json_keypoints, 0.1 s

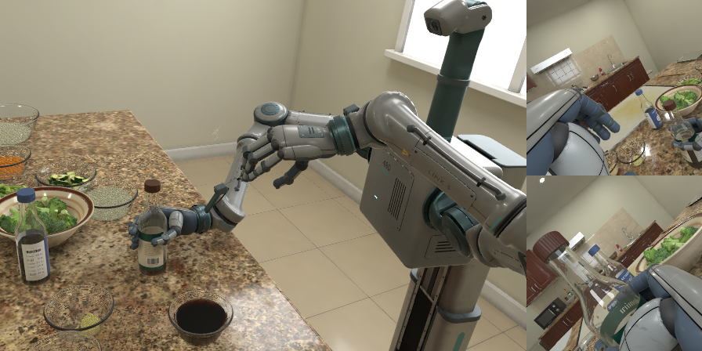R 669 19 95, 50 86 -3, 86 -50 11, 30, tips 15 24 120, 21 73 122, 4 65 120, -13 66 119, -27 74 107. L 478 142 296, 39 -23 -89, -91 7 -41, 49, tips 15 -15 122, 21 -80 123, 4 -80 122, -12 -80 120, -28 -82 106. Camera 700 847 658, -27 -85 -44, -96 25 11
{"right": {"points": [608.5, -84.4, 98.8, 647.4, 31.7, 92.7, 690.5, 6.7, 98.0], "thumb": [15.0, 23.8, 120.5], "index": [21.0, 72.6, 122.5], "middle": [3.8, 65.3, 120.4], "ring": [-12.8, 65.8, 118.5], "little": [-27.3, 74.0, 107.4]}, "left": {"points": [431.4, 170.3, 402.5, 446.4, 144.5, 281.2, 509.5, 139.9, 309.9], "thumb": [15.2, -15.5, 121.6], "index": [20.9, -79.9, 122.7], "middle": [3.7, -80.0, 122.4], "ring": [-12.5, -80.5, 119.7], "little": [-27.5, -82.2, 106.3]}}

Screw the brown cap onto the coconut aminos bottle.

{"right": {"points": [608.6, -84.6, 100.4, 654.0, 27.7, 94.8, 684.1, 10.2, 98.4], "thumb": [16.8, 45.8, 114.5], "index": [21.1, 58.2, 120.4], "middle": [3.8, 64.4, 120.2], "ring": [-12.7, 66.9, 118.5], "little": [-26.4, 68.3, 107.4]}, "left": {"points": [431.4, 170.2, 402.4, 446.4, 144.5, 281.0, 509.8, 139.8, 309.9], "thumb": [15.3, -15.2, 121.6], "index": [20.7, -80.4, 122.6], "middle": [3.7, -80.0, 122.3], "ring": [-12.4, -80.7, 119.8], "little": [-27.2, -81.7, 106.3]}}
